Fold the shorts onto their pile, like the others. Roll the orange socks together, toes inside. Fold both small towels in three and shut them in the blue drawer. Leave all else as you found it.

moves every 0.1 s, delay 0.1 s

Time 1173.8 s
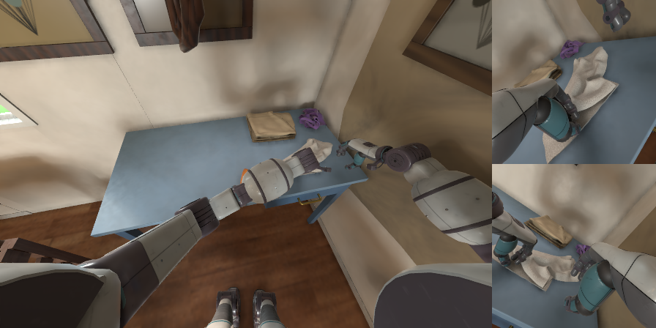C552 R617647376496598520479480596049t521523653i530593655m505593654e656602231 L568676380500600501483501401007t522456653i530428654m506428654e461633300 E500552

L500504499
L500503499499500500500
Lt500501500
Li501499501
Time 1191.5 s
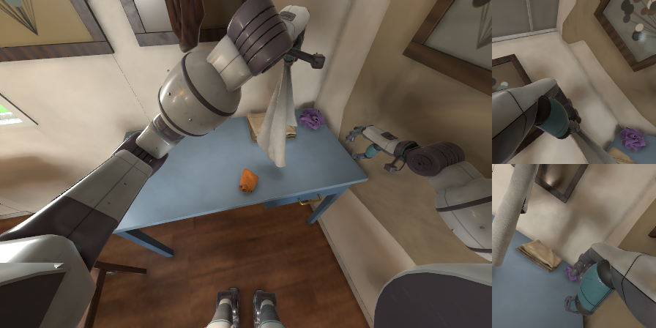C552 R612622372490590542478457588049t521523653i530593655m505593654e657600219 L532542385525576560471565429000t520453654i530441654m506437655e422592332 E500552

L493497500
R499500500
hold
hold
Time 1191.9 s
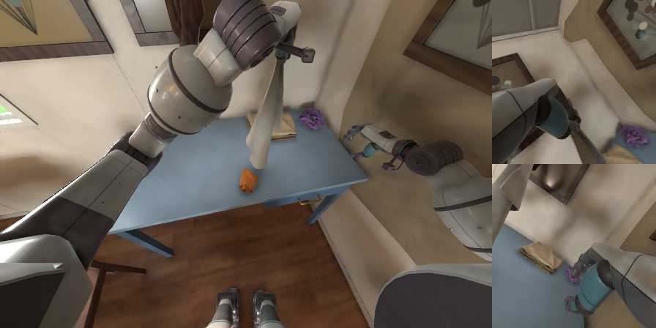C552 R610620372490590542478457587049t521523653i530593655m505593654e656601219 L528541384524577559471564429000t520453654i530441654m505437655e419591332 E500552

hold
hold
hold
R500499500 L500500501
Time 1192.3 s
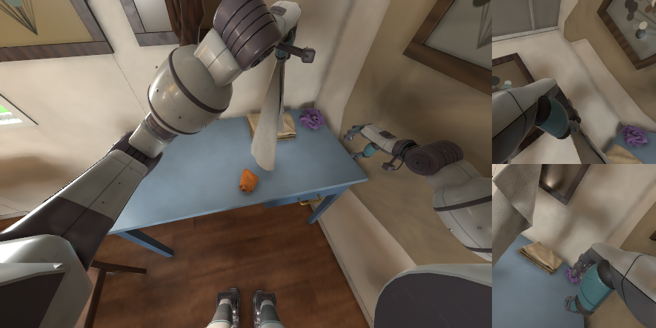C552 R610620372490590542478456587049t521523653i530593655m505593654e656601219 L528541384524577559471564429000t520453654i530441654m505437655e419591332 E500552

hold
hold
hold
hold
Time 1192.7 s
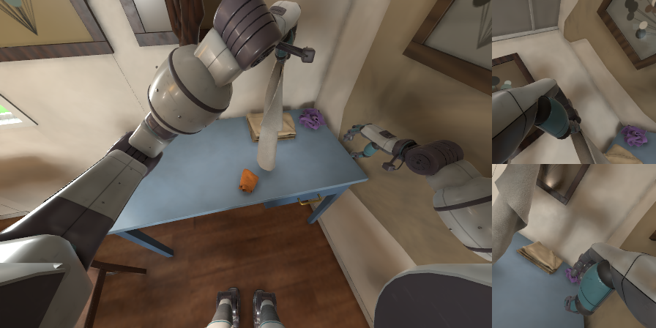C552 R610620372490590542478456587049t521523653i530593655m505593654e656601219 L528541385524577559471564429000t520453654i530441654m505437655e419591332 E500552

hold
hold
hold
hold
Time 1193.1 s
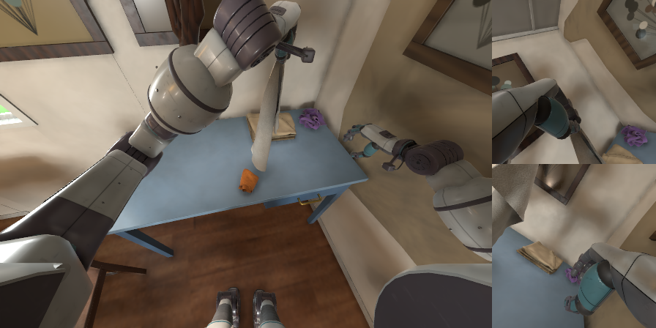C552 R610620372490590542478456587049t521523653i530593655m505593654e656601219 L528541385524577559471564429000t520453654i530441654m505437655e419591332 E500552

hold
hold
hold
hold
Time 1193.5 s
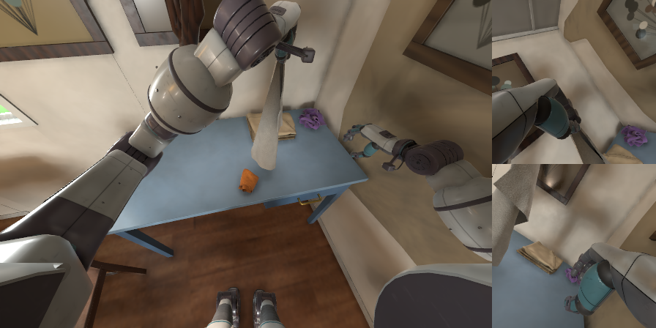C552 R610620372490590542478456587049t521523653i530593655m505593654e656601219 L528541385524577559471564429000t520453654i530441654m505437655e419591332 E500552

hold
hold
hold
hold
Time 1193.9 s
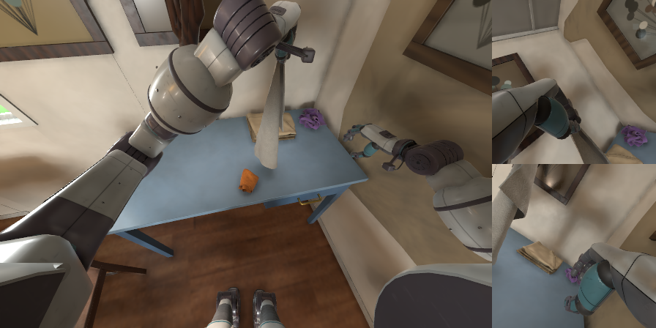C552 R610620372490590542478456587049t521523653i530593655m505593654e656601219 L528541385524577559471564429000t520453654i530441654m505437655e419591332 E500552

hold
hold
hold
hold
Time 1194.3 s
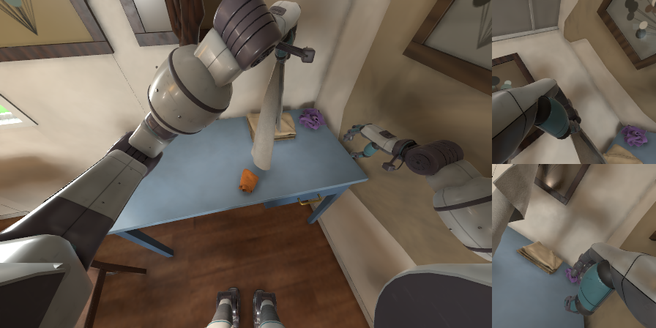C552 R610620372490590542478456587049t521523653i530593655m505593654e656601219 L528541385524577559471564429000t520453654i530441654m505437655e419591332 E500552

hold
hold
hold
hold
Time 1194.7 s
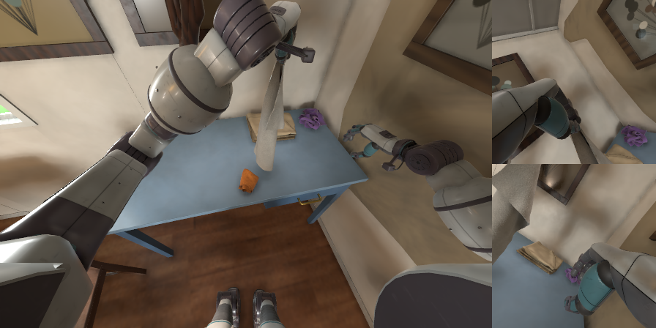C552 R610620372490590542478456587049t521523653i530593655m505593654e656601219 L528541385524577559471564429000t520453654i530441654m505437655e419591332 E500552

hold
hold
hold
hold
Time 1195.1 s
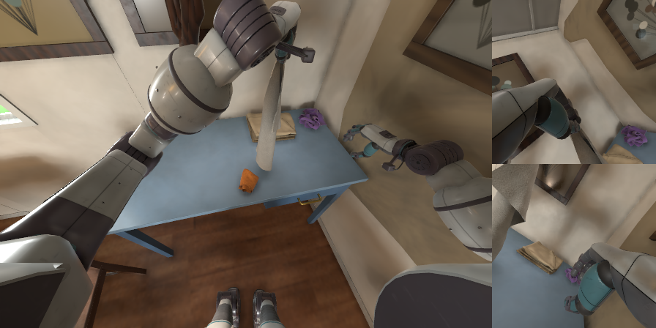C552 R610620372490590542478456587049t521523653i530593655m505593654e656601219 L528541385524577559471564429000t520453654i530441654m505437655e419591332 E500552

hold
hold
hold
hold
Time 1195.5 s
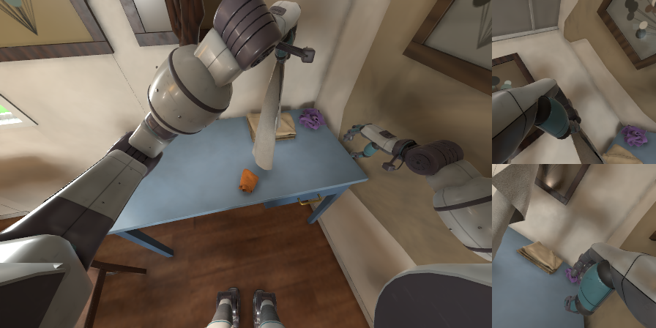C552 R610620372490590542478456587049t521523653i530593655m505593654e656601219 L528541385524577559471564429000t520453654i530441654m505437655e419591332 E500552

hold
hold
hold
hold
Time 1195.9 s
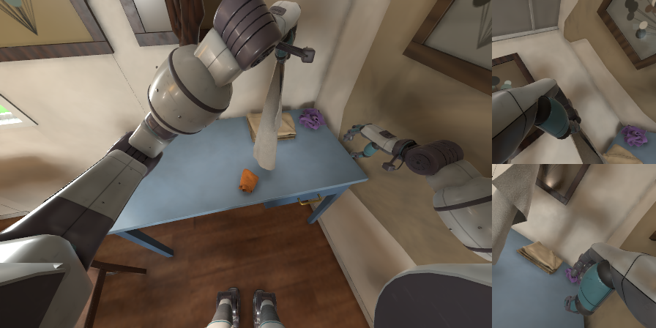C552 R610620372490590542478456587049t521523653i530593655m505593654e656601219 L528541385524577559471564429000t520453654i530441654m505437655e419591332 E500552

hold
hold
hold
hold
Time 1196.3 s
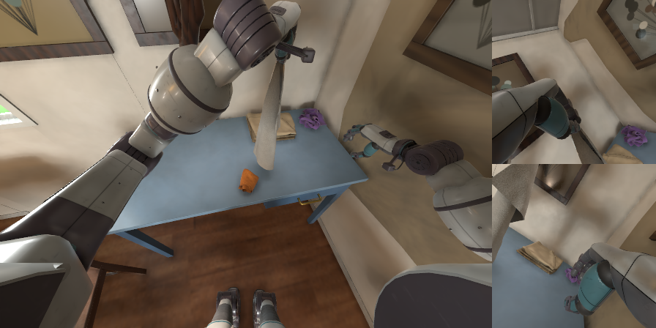C552 R610620372490590542478456587049t521523653i530593655m505593654e656601219 L528541385524577559471564429000t520453654i530441654m505437655e419591332 E500552

hold
hold
hold
hold
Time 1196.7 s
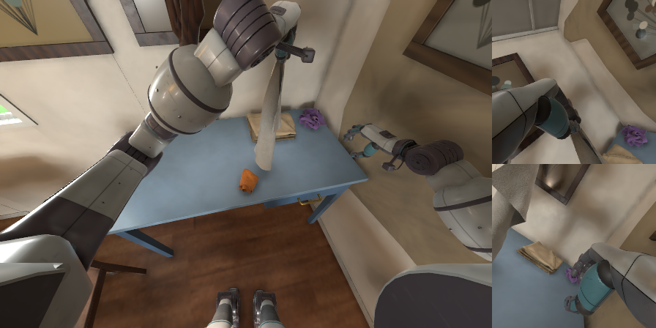C552 R610620372490590542478456587049t521523653i530593655m505593654e656601219 L528541385524577559471564429000t520453654i530441654m505437655e419591332 E500552

hold
hold
hold
hold
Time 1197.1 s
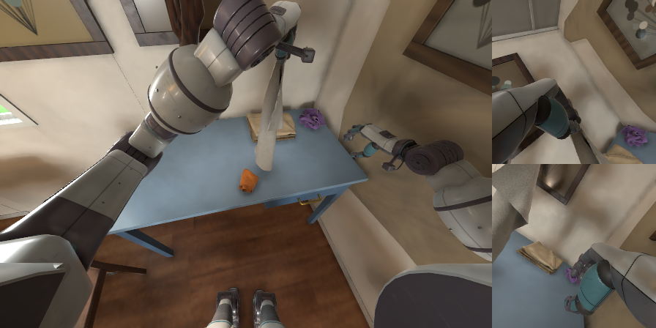C552 R610620372490590542478456587049t521523653i530593655m505593654e656601219 L528541385524577559471564429000t520453654i530441654m505437655e419591332 E500552

hold
hold
hold
hold
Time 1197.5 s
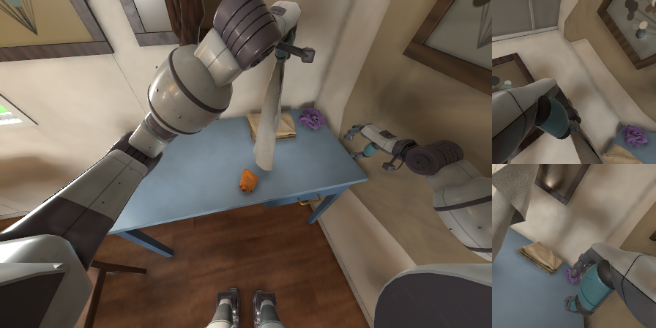C552 R610620372490590542478456587049t521523653i530593655m505593654e656601219 L528541385524577559471564429000t520453654i530441654m505437655e419591332 E500552

hold
hold
hold
hold
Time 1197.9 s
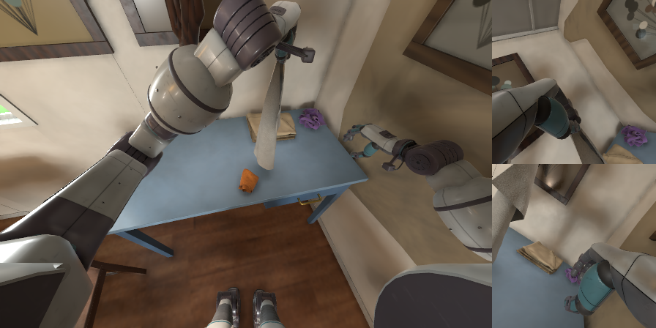C552 R610620372490590542478456587049t521523653i530593655m505593654e656601219 L528541385524577559471564429000t520453654i530441654m505437655e419591332 E500552

hold
hold
hold
hold
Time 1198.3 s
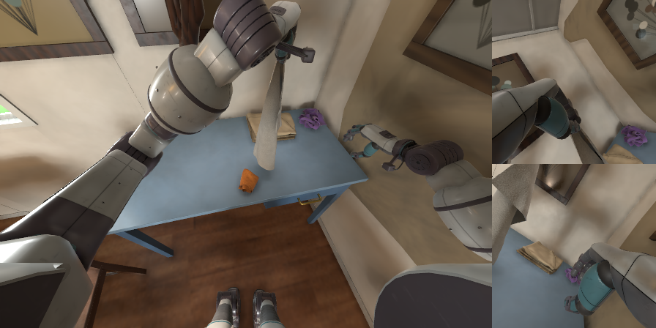C552 R610620372490590542478456587049t521523653i530593655m505593654e656601219 L528541385524577559471564429000t520453654i530441654m505437655e419591332 E500552

hold
hold
hold
hold
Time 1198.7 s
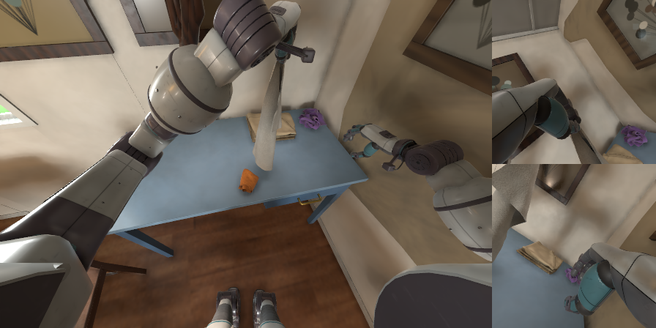C552 R610620372490590542478456587049t521523653i530593655m505593654e656601219 L528541385524577559471564429000t520453654i530441654m505437655e419591332 E500552

hold
hold
hold
hold
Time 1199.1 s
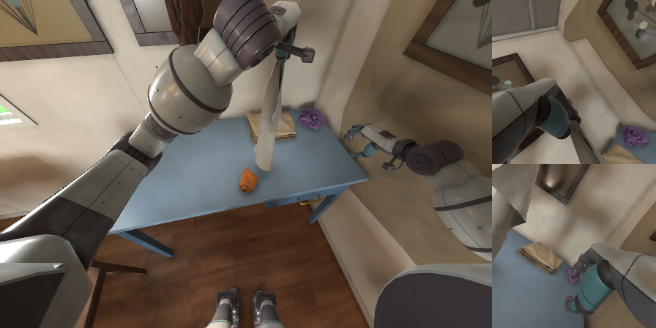C552 R610620372490590542478456587049t521523653i530593655m505593654e656601219 L528541385524577559471564429000t520453654i530441654m505437655e419591332 E500552

hold
hold
hold
hold
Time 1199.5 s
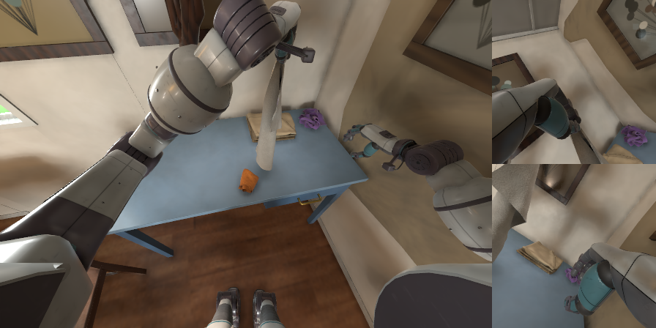C552 R610620372490590542478456587049t521523653i530593655m505593654e656601219 L528541385524577559471564429000t520453654i530441654m505437655e419591332 E500552

hold
hold
hold
hold
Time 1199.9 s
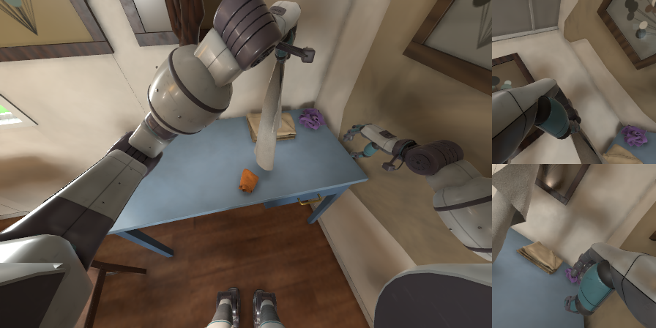C552 R610620372490590542478456587049t521523653i530593655m505593654e656601219 L528541385524577559471564429000t520453654i530441654m505437655e419591332 E500552

hold
R497500500501501503500i500501500m500501500 L500498500
R494499500501501506500 L500496500500499500500
R491499500502502509500 L500494500
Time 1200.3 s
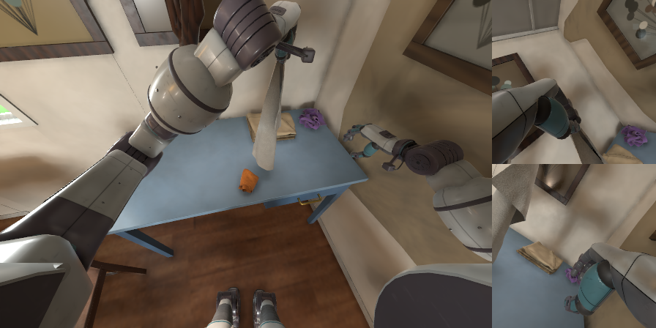C552 R610620372489590543479456587049t521523653i530593655m505593654e656602219 L528541385524577559471564429000t520453654i530441654m505437655e419591332 E500552

R489498500503503511500t500499500 L500492500499499500500
R486499499503505514500 L500491500499499500500
R484497499503505516500 L499490499499498500500
R483498498503505516500 L499490499
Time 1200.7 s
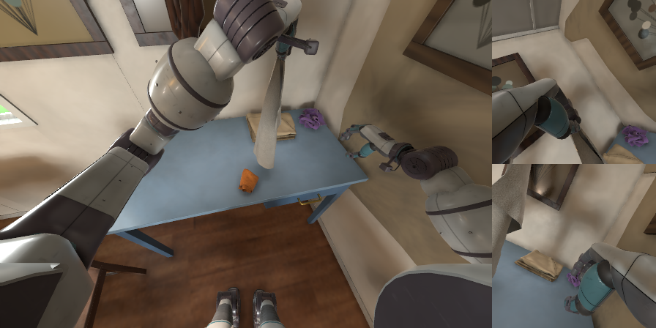C552 R605619372477586546490451586050t521523653i530593655m505593654e650610217 L528538385523577559472563428000t520453654i530441654m505437655e420589333 E500552

R482498498503505516500t500499500i500501500m500501500 L499490500500498501500
R482498497503505516500 L498491500499498501500
R481498497504505516500 L498492500499498500500
R481499496504505516500 L498492500499498500500
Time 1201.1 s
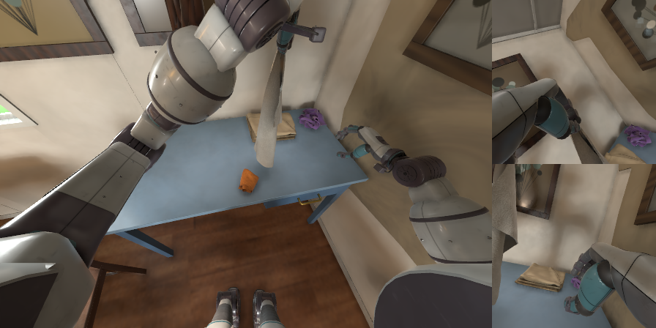C552 R597618372462577551507447585052t521522653i530594655m505594654e639622214 L527534385521578559474562426000t520453654i530441654m505437655e423585335 E500552

R480499496503505516500t501499500i500501500m500501500 L497493500
R480498496503505516500 L497493499500498501500
R479498496503505516500 L497494499500498500500
R479499495503505516500t500499500 L497494499499498500500
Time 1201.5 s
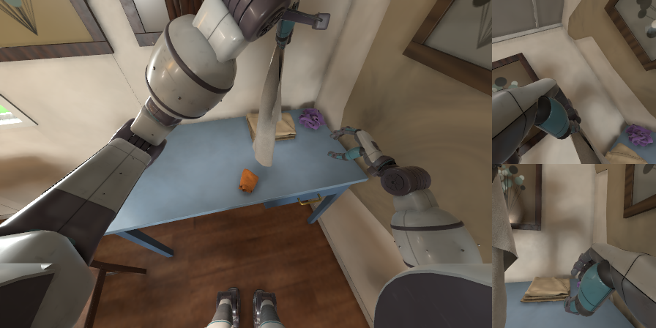C552 R589616370450565558525447581053t521521653i530595655m505595655e625634211 L526531385519579559476562425000t520453654i530441654m505437655e424583336 E500552

R479498494503505516500 L497494499499498500500
R479498493504505516500 L497495500499498501500
R479498493504505516500t500499500i500501500m500501500 L497497500499498501500e499493502
R478499493503505516500 L496498500499497500500e499494502
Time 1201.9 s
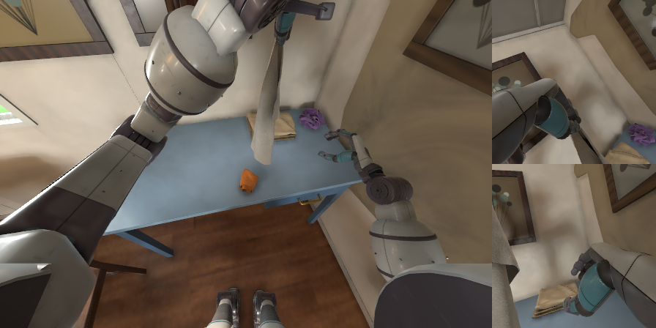C552 R580615368441550564542451576054t522521653i530595655m505595655e606645207 L525529384518579558478561424000t520453654i530441654m505437655e425581337 E500552

R477498493503505516500t500499500 L495498499499496500500
R477499492503505516500 L494499499498496500500
R477498492503505516500t500499500i500501500e452510489 L493497499498496501500
R476498492503504516500e459506487 L491497498498495501500
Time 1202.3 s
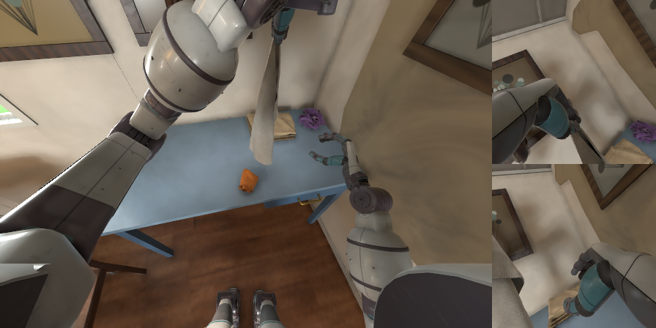C552 R571614366437533570557459571056t521520653i530596655m505596655e583652204 L523529384515580557481559422000t520453654i530441654m505437655e425579338 E500552

R475498491504505516500t500499500m500501500e459503486 L490498498499495501500
R474498491504505516500e449503486 L489499498499495500500
R475498491503505515500e448501488 L488500499498496500500
R483498494502503510500e478499491 L491499499498497500500
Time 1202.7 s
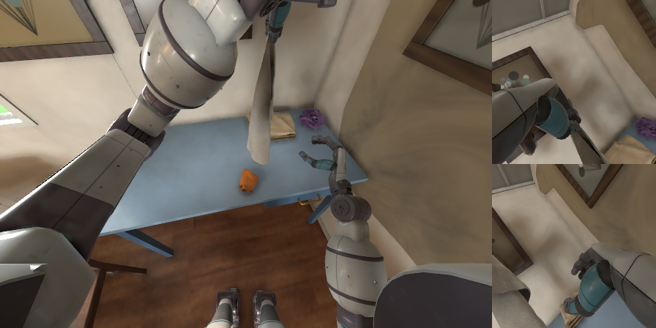C552 R561612362436515576570470565057t521519653i530597655m505597655e565654198 L519528384511582557486558420000t520453654i530441654m505437655e424577339 E500552

Re514497493
Re536496495
Re537496497
Re535495498
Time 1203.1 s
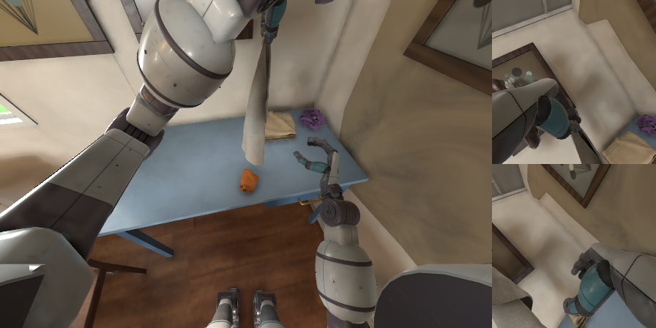C552 R558611361438509578574475562057t521519653i530597655m505597655e564654195 L517528383509583556488556418000t520453654i530441654m505437655e425576339 E500552

Re532494498 L498501500
Re530494499
Re528494500
R501503500e528494500
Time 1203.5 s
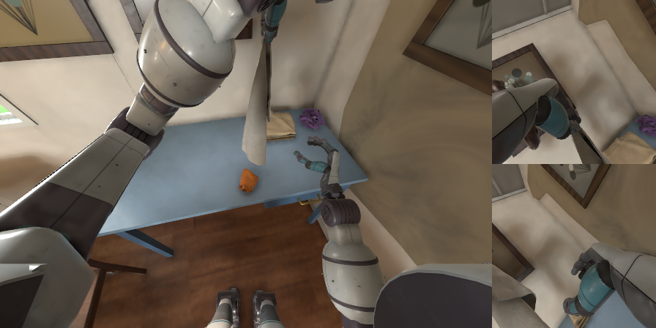C552 R558611361437508577574475563057t521519653i530597655m505597655e577652195 L516528383509582556488557418000t520453654i530441654m505437655e424576339 E500552

Re527493501
Re527492502
Re527492502
Re528492502
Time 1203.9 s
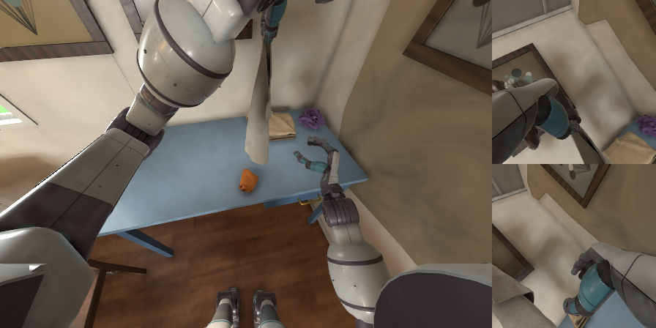C552 R558611361437508577574475563057t521519653i530597655m505597655e587649195 L516528383509583556488556418000t520453654i530441654m505437655e424576339 E500552

R496500499500500502500t500499500i500501500e516495501 L498500500
R487497496501502507500e479506494 L494497499500498500500
R478498491502504513500m500501500e441513489 L488498498499496500500
R471499488503505516500 L482501497498495500500
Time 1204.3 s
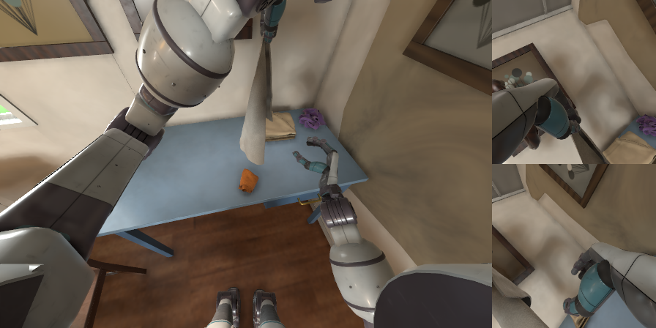C552 R556611360438506578575478562058t521519653i530597655m505597655e591648195 L515528383509583556488556418000t520453654i530441654m505437655e423576339 E500552

R473496490503504514500 L482498497498496500500
R484497495502503509500e462504492 L489499499t502489497
R496500499e500500499 L498501501499499501500t502490497
Re521498502
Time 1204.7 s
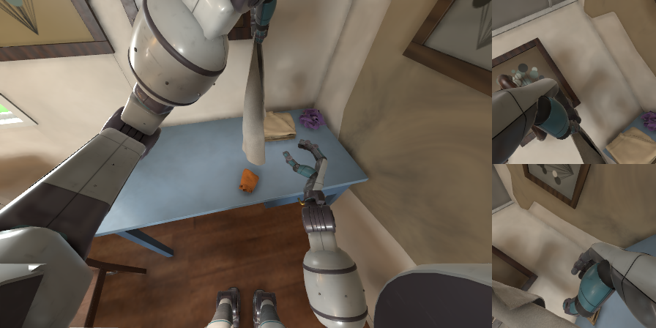C552 R547609357442492581582490557059t521518653i530597655m505598655e567652190 L510528382506584554493554416000t520453654i530441654m505437655e423576339 E500552

Re527497503
Re528497503
R498501499e530496504
Re532495505
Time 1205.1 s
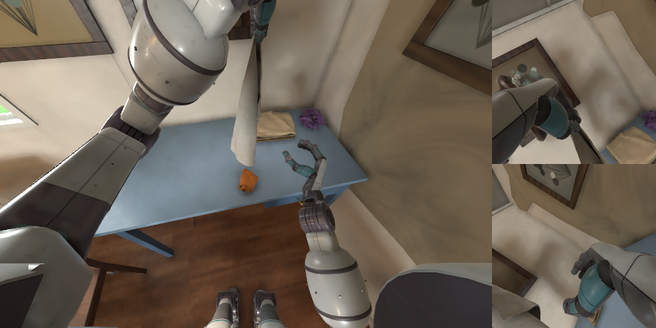C552 R547610357443491582582491557059t521518653i530597655m505598655e574651191 L510528383505584554493554416000t520453654i530441654m505437655e421575339 E500552

R495498499501500502500e517497503 L497498499500499500500
R488499495501502507500e482502496 L493500499500498500500
R482499492502503510500e454506489 L490501498499497500500
R481498493502503509500e449505489 L488500498499497500500
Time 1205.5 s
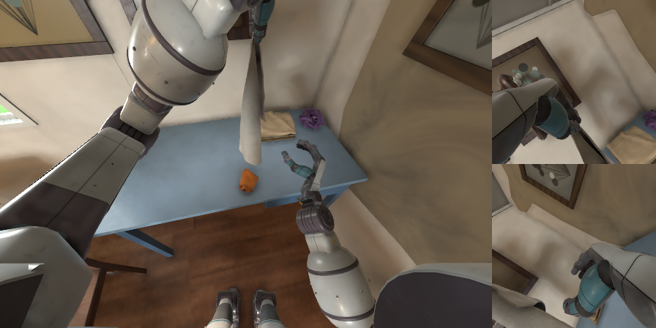C552 R546609357443490582582492556059t521518653i530597655m505598655e579650191 L509528382505584554493554416000t520453654i530441654m505437655e421575338 E500552

R487498496501502506500e464502493 L491498498
R495498499
hold
hold
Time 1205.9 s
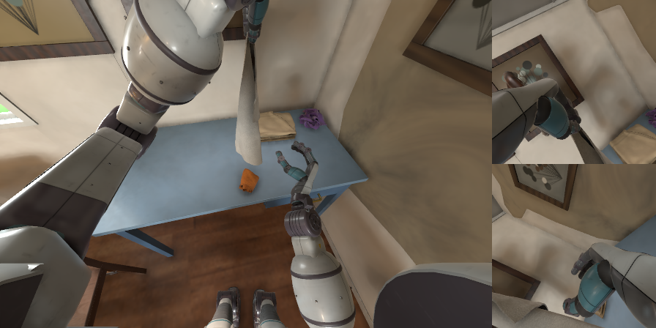C552 R540608355448482583585500553059t521518653i530597655m505598655e565652189 L506528382503584553496554416000t520453654i530441654m505437655e420575339 E500552

hold
hold
hold
R499500499 L499500500
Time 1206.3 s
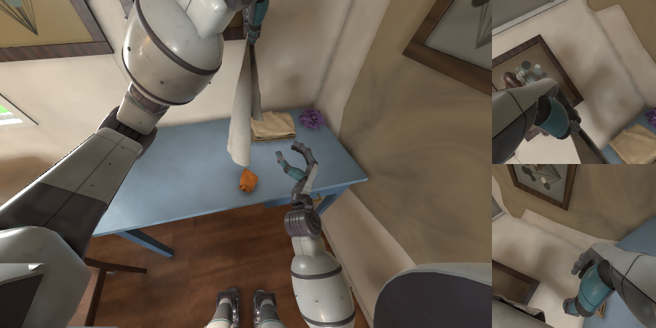C552 R540609355448482583585501553059t521518653i530597655m505598655e564651188 L506528382503585553496553416000t520453654i530441654m505437655e419575338 E500552

L499499500
hold
R499500500
hold
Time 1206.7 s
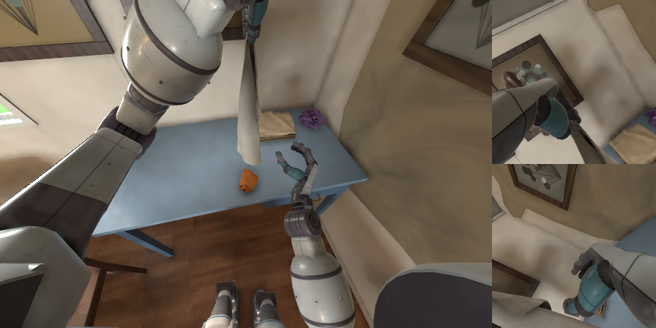C552 R540609354448482583585500553059t521518653i530597655m505598655e564651188 L505528382503585553496553416000t520453654i530441654m505437655e419575338 E500552

hold
hold
B499501502
B495506509
